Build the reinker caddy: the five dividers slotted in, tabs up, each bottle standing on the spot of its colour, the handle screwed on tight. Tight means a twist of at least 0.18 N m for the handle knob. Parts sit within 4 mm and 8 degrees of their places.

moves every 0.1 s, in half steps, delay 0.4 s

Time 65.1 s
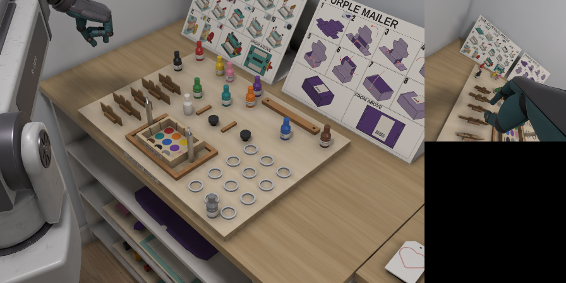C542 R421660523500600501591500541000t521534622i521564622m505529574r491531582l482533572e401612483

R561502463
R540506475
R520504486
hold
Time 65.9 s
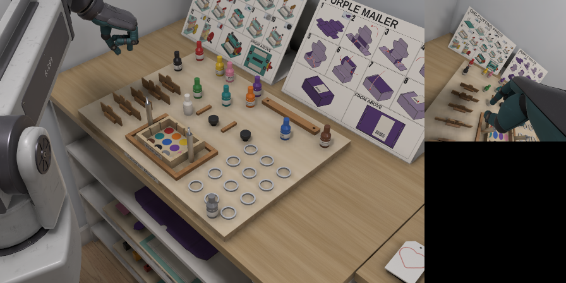C542 R438660513500600501591500541000t521534622i521565622m505529574r491531582l482533572e414612472

B483509500
B473514500
B464519500
B459522500
B453524499
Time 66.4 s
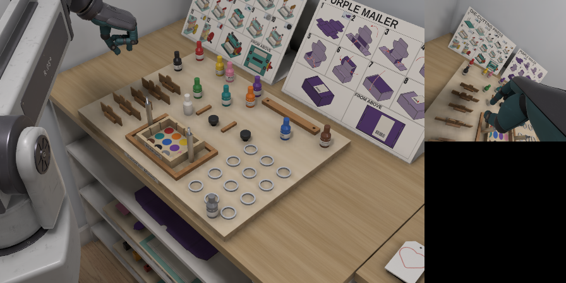C542 R437660513500600501591500541000t521534622i521565622m505529574r491531582l482533572e413612472

B450526499
B447527500
B448527500
B451525500
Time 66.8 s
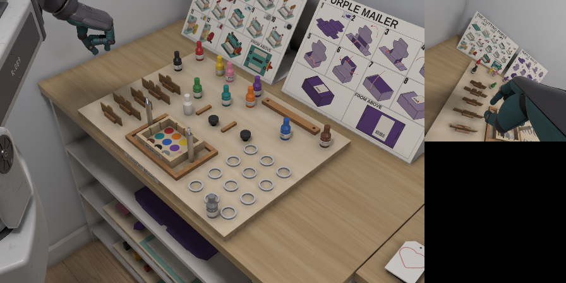C542 R421660514500600501591500541000t521534622i521565622m505529574r491531582l482533572e397612474

B455524500
B461521500
B468517499
B476512500
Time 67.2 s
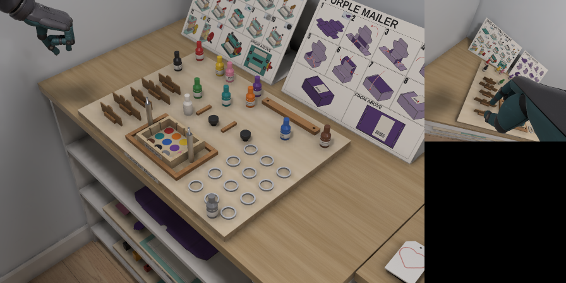C542 R396660515500600501591500541000t521534622i521565622m505529574r491531582l482533572e373612475

B485508500
B493504500
hold
hold
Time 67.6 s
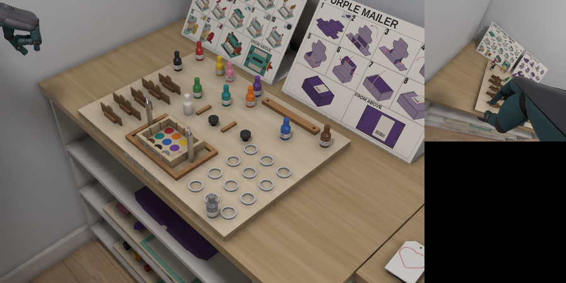C542 R378660516500600501591500541000t521534622i521565622m505529574r491531582l482533572e354612476

hold
hold
hold
hold
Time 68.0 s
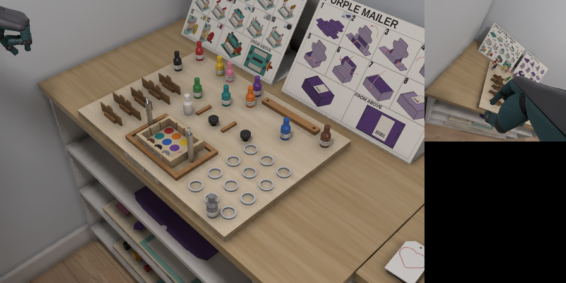C542 R373660516500600501591500541000t521534622i521565622m505529574r491531582l482533572e350612476

R508500501
R534502506500498500500
R563506515500494500500
R590510521500492500500
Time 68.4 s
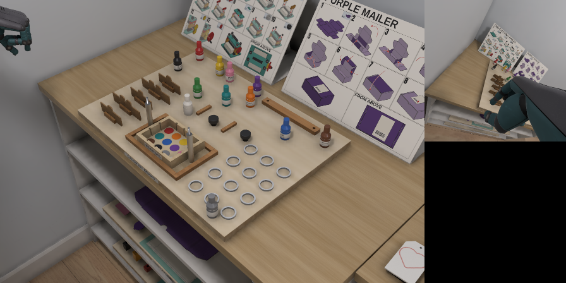C542 R373660516500600501591500541000t521534622i521565622m505529574r491531582l482533572e350612476

R606512525500490500500
R613512528500490500500
R613512528500490500500
R613512528501490498500
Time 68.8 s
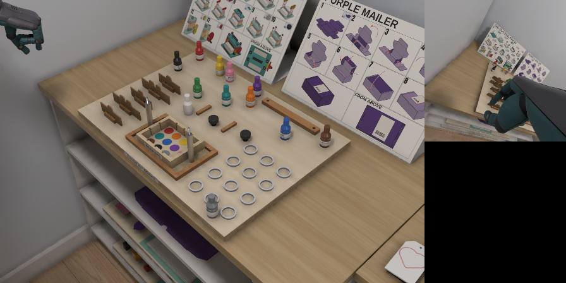C542 R382661519500600500590500543000t521534622i521564622m505529574r491531582l482533572e355613477

R616512527503490499500
R616512527503490499500
R613514528500490500500
R613518528500490500500
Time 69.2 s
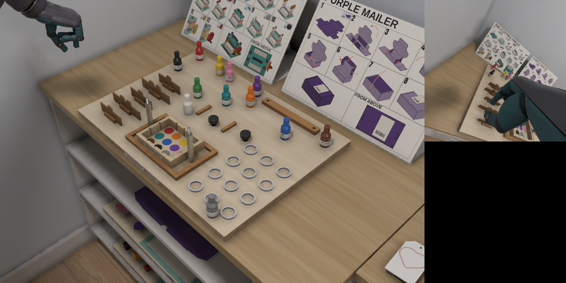C542 R405664525499600499587501550000t521534622i521565622m505529574r491531582l482533572e374615483

R613524528501490498500
R598546524501490498500
R582570520501490498500
R553592512503490499500
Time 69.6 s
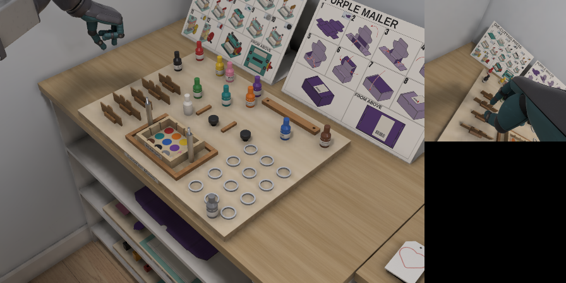C542 R428667531499600500583501556000t521534622i521565622m505529574r491531582l482533572e395617488

R528600504502492501500
R509586499500494500500
R503558499500496500500
R501530498
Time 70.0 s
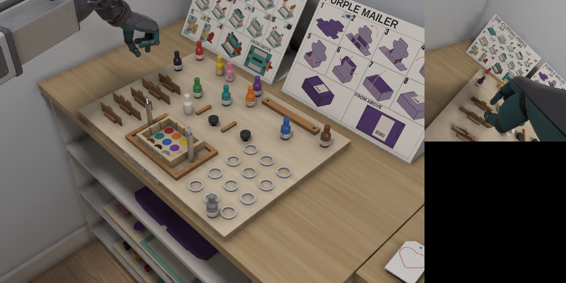C542 R447678536500600500578500562000t521534622i521565622m505529574r491531582l482533572e414625494

hold
hold
hold
R502520501i500498500
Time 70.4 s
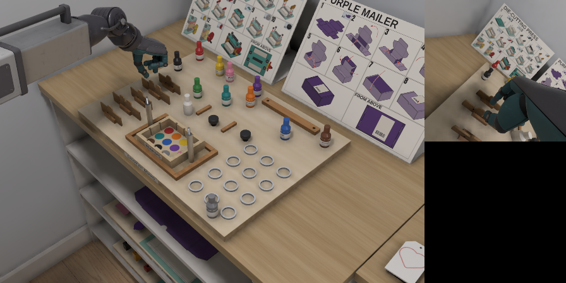C542 R449694537500600500576501565000t521534622i521565622m505529574r491531582l482533572e419640494

R501540503
R501548503
R502540501i500501500
R501524498i500502501
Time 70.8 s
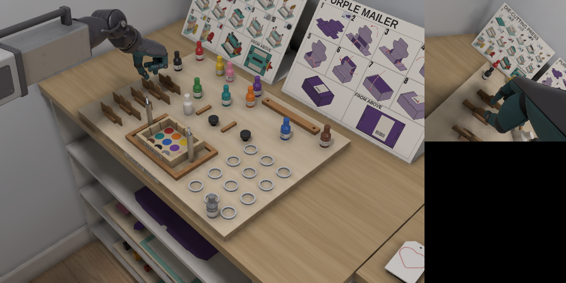C542 R449695537500600500576500565000t521534622i521564622m505529574r491531582l482533572e419641494

R501506498501500498500
hold
Ri500501500
R502500501t500509498i500496499
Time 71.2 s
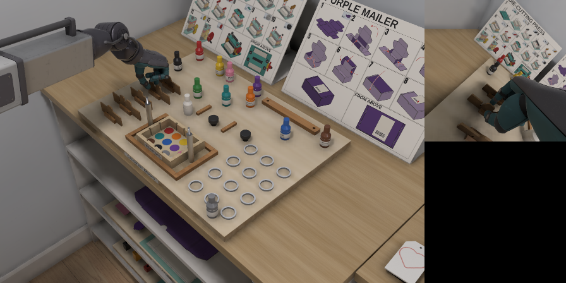C542 R449704537500600500576500565000t521534622i521563623m505529574r491531582l482533572e419648495

Ri500495499
Ri500497500
Ri500497500
Rt500501500i500497500
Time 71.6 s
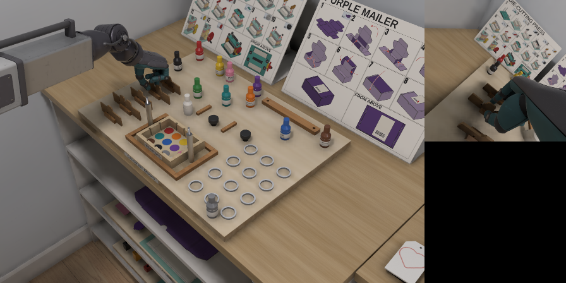C542 R449704537501600500576500565000t521535622i521565623m505529574r491531582l482533572e418649494

Ri500496499
hold
Ri500496499
Rt500502500
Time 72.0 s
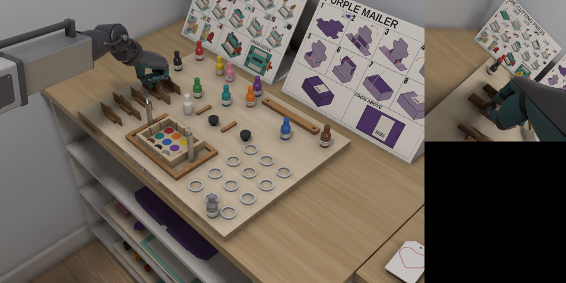C542 R449704537500600500576500565000t521543621i521560622m505529574r491531582l482533572e418649495

Rt501503500
Rt501504499i499497499
Rt501504498
Rt501504497
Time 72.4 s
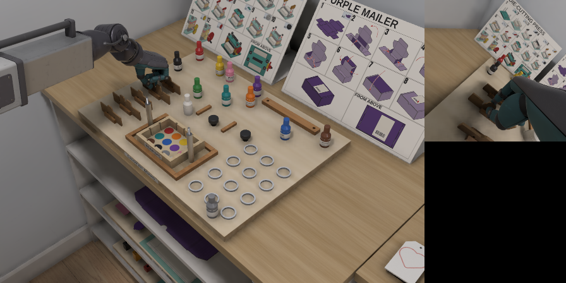C542 R449704537500600500576500565000t521542621i521558622m505529574r491531582l482533572e418649495

R503498499
R503486499
R501474498
R501470498
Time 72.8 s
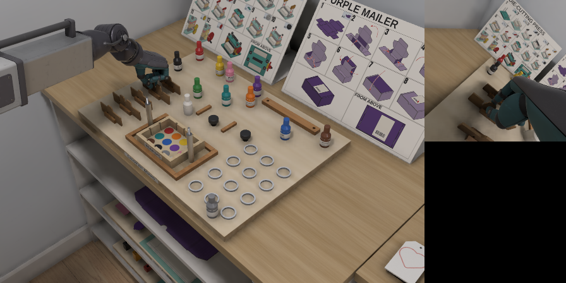C542 R449704537500600500576500565000t521543621i521558622m505529574r491531582l482533572e418649495

R503476499
R503488499
hold
hold
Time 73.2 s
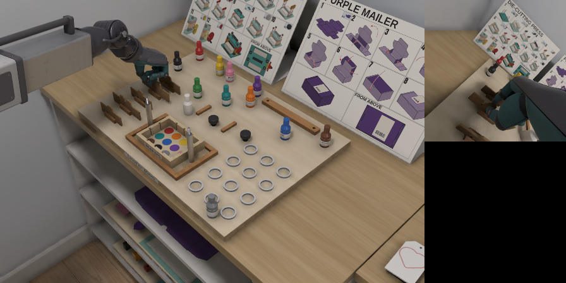C542 R449701537501600500576500565000t521543620i521558622m505529574r491531582l482533572e418647494

R516494474500498500500
R531490446501496498500
R543488420503496497500
R547486409504496495500
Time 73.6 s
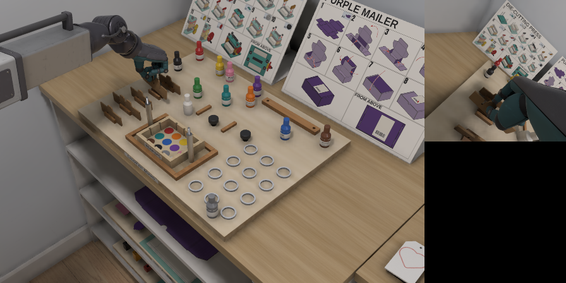C542 R449698537500600500576500565000t522543620i521558622m505529574r491531582l482533572e418644494

R547486400505494493500
R542486396503494493500
R532486392502496494500
R522486393502496494500
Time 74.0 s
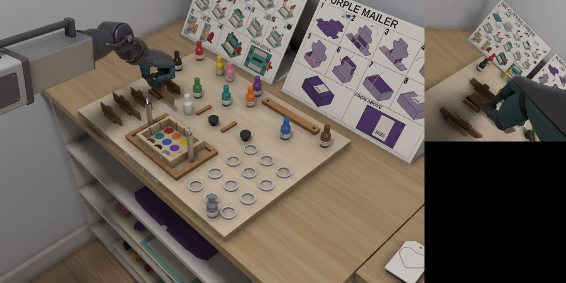C542 R456697525502600501574497567000t522543620i521558622m505529574r491531582l482533572e422643485

R513486394504494495500
R506490400501494496500
R502506426501496496500
R501522458
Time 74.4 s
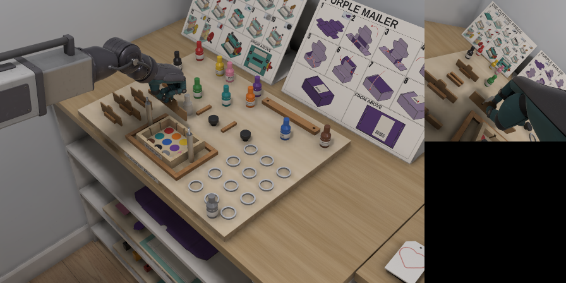C542 R464693503507600504571492570000t522543620i521558622m505529574r491531582l482533572e426642464

R502520484
hold
R503500499
hold
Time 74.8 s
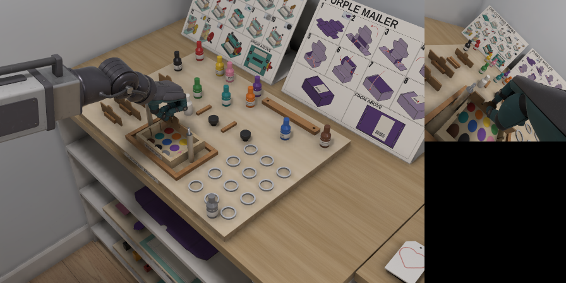C542 R464693486510599507568488572000t522543620i521558622m505529574r491531582l482533572e425641444

R503500499
R504502500
R506504500
R506514502
R504520501
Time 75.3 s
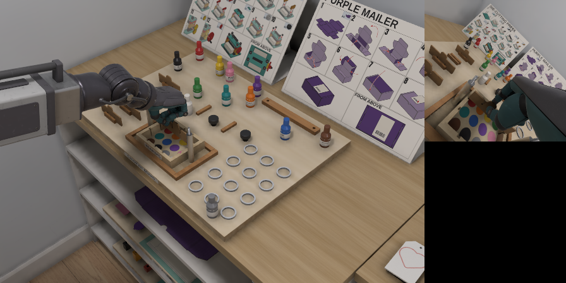C542 R465695484510599507568489572000t522543620i521558622m505529574r491531582l482533572e425643442

R503516499
R501506498
hold
hold
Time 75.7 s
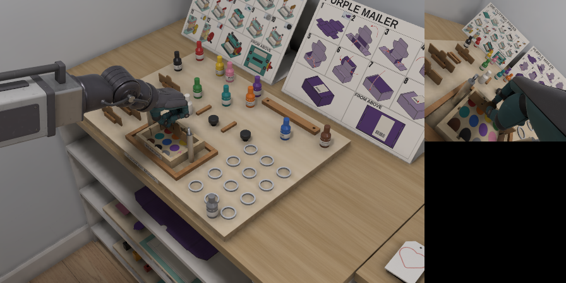C542 R465697485510599506568489572000t522543620i521558622m505529574r491531582l482533572e426644443

R503510499
R503520499
R501522498
R501520498501498498500
hold
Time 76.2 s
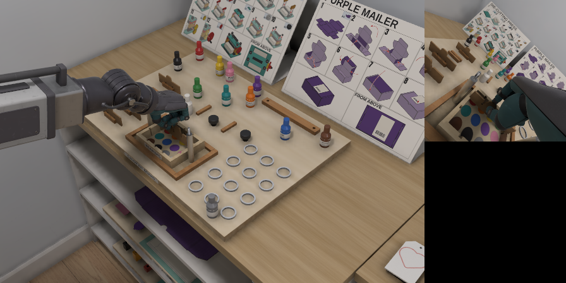C542 R465698485510599506568489572000t522543620i521558622m505529574r491531582l482533572e426646443

R503504499500500500500
hold
R500500500
Rt501490502i500503500
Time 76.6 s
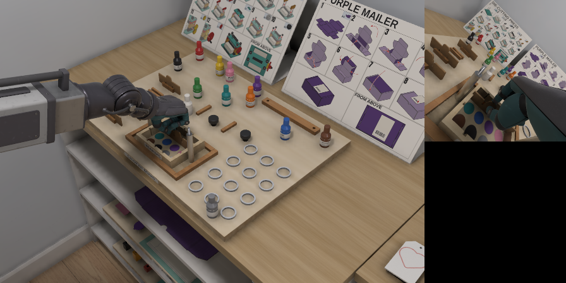C542 R465702485510599507568488573000t522543620i521558622m505529574r491531582l482533572e426649443

Rt503489502i499503500
Rt503488502
R503500499t500493501i500505501
Rt497499501i501504501
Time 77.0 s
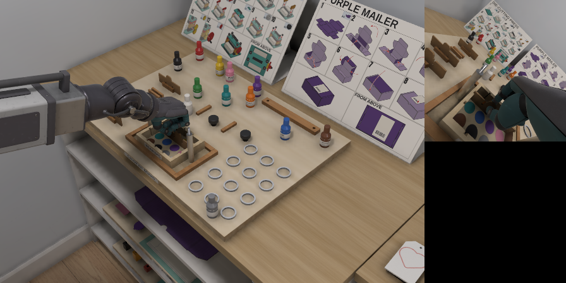C542 R465703485510599507568488573000t522543620i521558622m505529574r491531582l482533572e426650443

Rt497502500i501502501
Rt498503500
Ri500501501
hold
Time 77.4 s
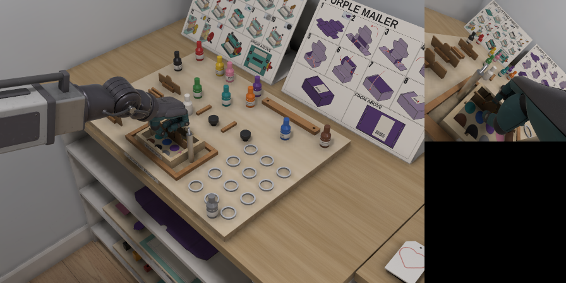C542 R465703485510599507568488573000t524531622i520562622m505529574r491531582l482533572e426650443

Ri500502500
Ri500502500
hold
hold
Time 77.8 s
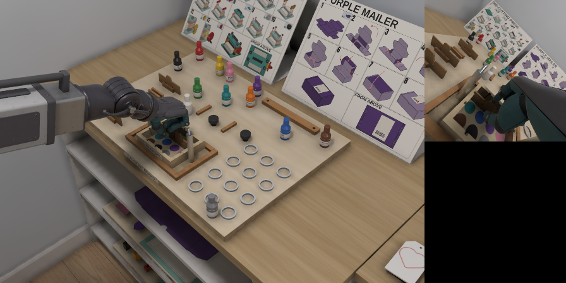C542 R465703485510599507568488573000t521533623i521565623m505529574r491531582l482533572e426650443

R503472499t499501500
R502440501499502502500
R495416507
R485406518499504504500
R468418535496504505500
R452436554496504505500
R439464571498504506500
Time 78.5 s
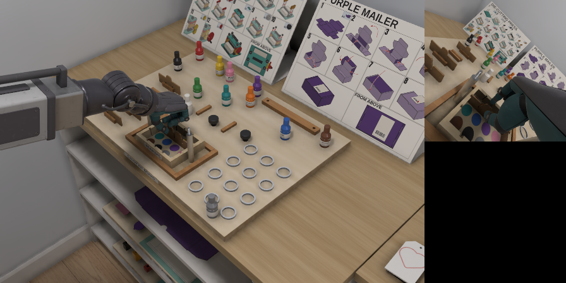C542 R465697485510599506568488572000t520534623i521567623m505529574r491531582l482533572e426645443

R432484577498504506500
R430496578498504506500
R430502578499504504500
R430516576499504504500
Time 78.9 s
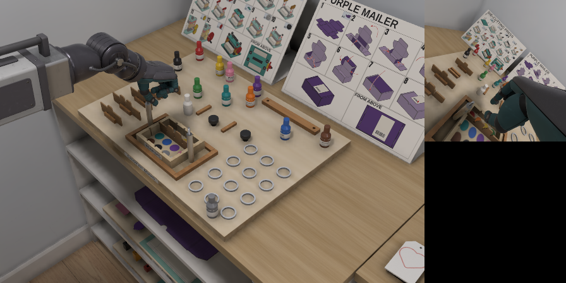C542 R458680492508600504570492571000t520534623i521567623m505529574r491531582l482533572e420630450

R437534570500504506500
R452560552500504506500
R467578537498504506500
R485572518
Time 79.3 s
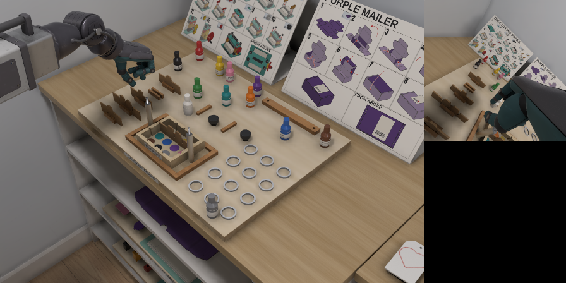C542 R443678508504600502573496568000t520534623i521567623m505529574r491531582l482533572e409628465

R495552507
R501526498501500503500
hold
hold
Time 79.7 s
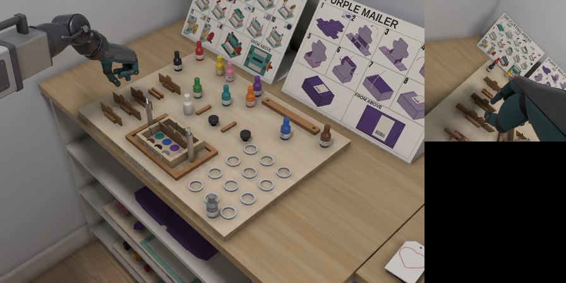C542 R432690520501600500575499566000t520534623i521567623m505529574r491531582l482533572e401636477

hold
R501516498
R498530495
R499534497
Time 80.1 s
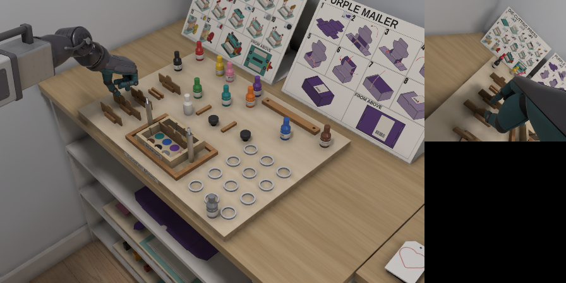C542 R431697521500600500575500566000t520534623i521567623m505529574r491531582l482533572e401642478

R501530498
hold
R501506498
R503500499
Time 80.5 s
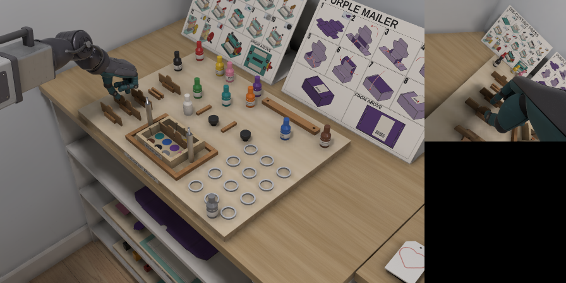C542 R430700521500600500575500566000t520534623i521567623m505529574r491531582l482533572e401645477

R503500499
Rt501509498i500496499
Ri501495499
Ri501497500
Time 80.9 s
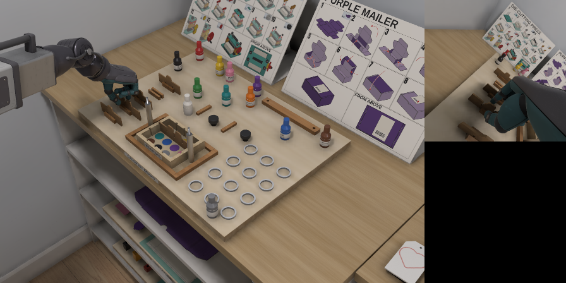C542 R430704520500600500575500566000t520534623i521567623m505529574r491531582l482533572e401648477

Ri500497500
Ri500497500
hold
Ri500496499
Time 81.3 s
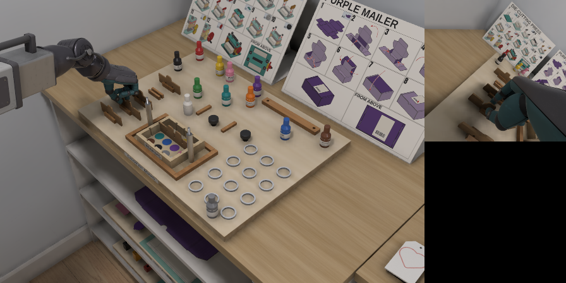C542 R430704520500600500575500566000t521542621i521563623m505529574r491531582l482533572e401648477

hold
Ri499496499
hold
Rt499501500
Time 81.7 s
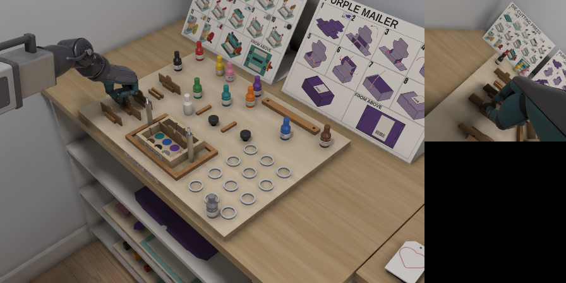C542 R430704520500600500575500566000t521543621i522560622m505529574r491531582l482533572e401648477

Rt501502500
Rt501503500i500497499
R503498499t501504499i501497499
R503486499
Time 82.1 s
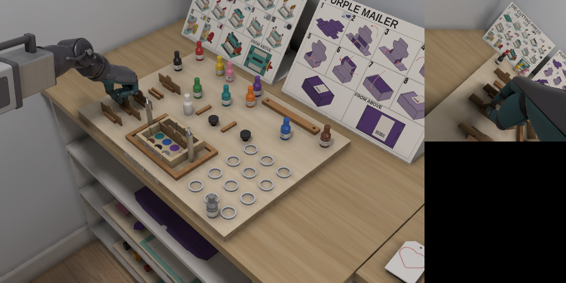C542 R430704520500600500575500566000t521542621i521558622m505529574r491531582l482533572e401648477

R503474499
R503472499
R503476499
hold
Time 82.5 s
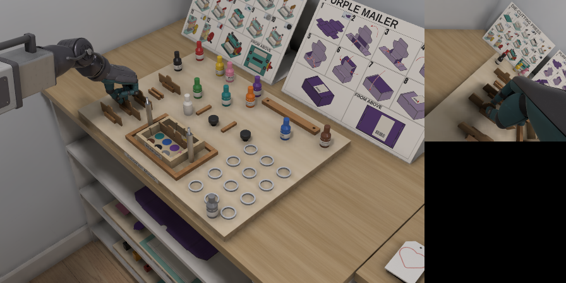C542 R430704520500600500575500566000t521543622i521558622m505529574r491531582l482533572e401648477

hold
R502498501
hold
hold
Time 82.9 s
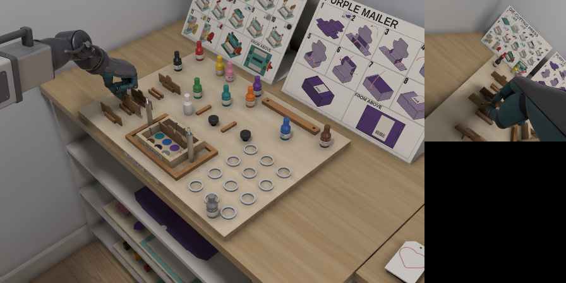C542 R430698520500600500575500566000t522543621i522558622m505529574r491531582l482533572e401644477

hold
R503470497498500499500
R504438491
R509416476
R516414457497502501500
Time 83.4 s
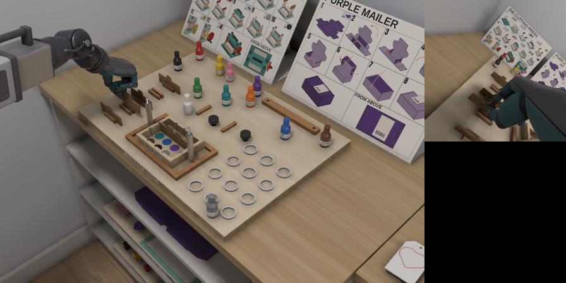C542 R430698521500600500575500566000t522543621i522558622m505529574r491531582l482533572e401643477

R526428431
R536452411
R548470403
R558478404498500499500
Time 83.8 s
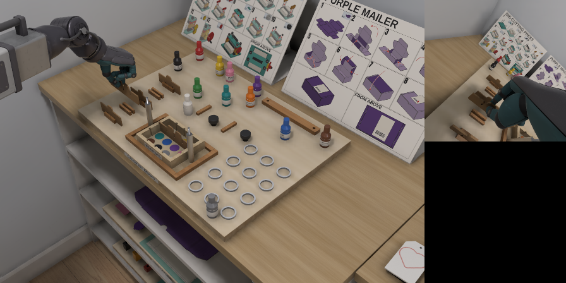C542 R431687518500600499575500566000t522543621i522558622m505529574r491531582l482533572e401634475

R567482414
R577488420497502501500
R579512434496502500500
R573540442
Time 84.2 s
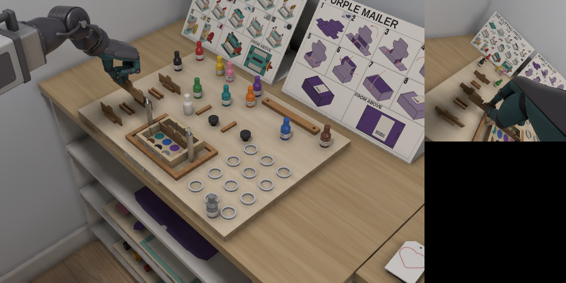C542 R438676501500600499576501565000t522543621i522558622m505529574r491531582l482533572e405624460

R551572462
R527590480498502499500
R509580493
R503556497
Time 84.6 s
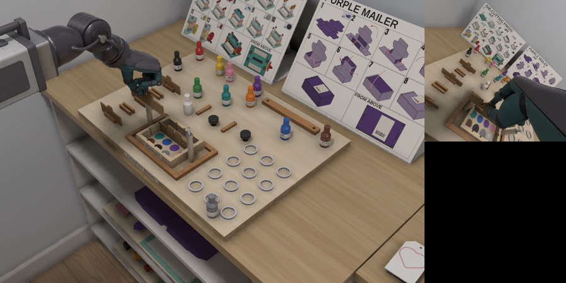C542 R453674485499600497576502565000t522543621i522558622m505529574r491531582l482533572e417623447

R501528498
hold
hold
hold
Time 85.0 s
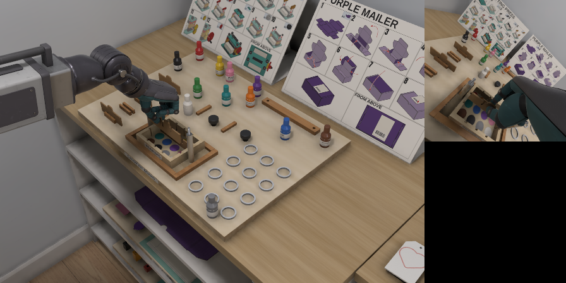C542 R460690480500600496577503564000t522543621i522558622m505529574r491531582l482533572e423636444

R500504500498500499500
R500508500499500497500
R500516500
R501522498
R503516499
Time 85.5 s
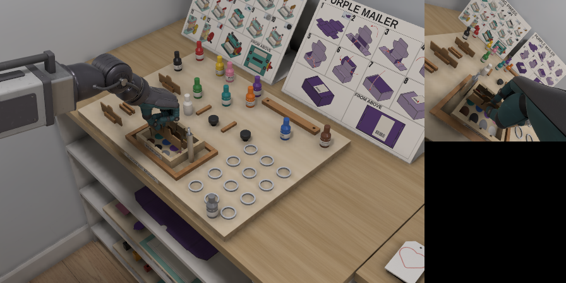C542 R460694479500600496577503564000t522543621i522558622m505529574r491531582l482533572e423639444

R503506499
hold
hold
R502486501
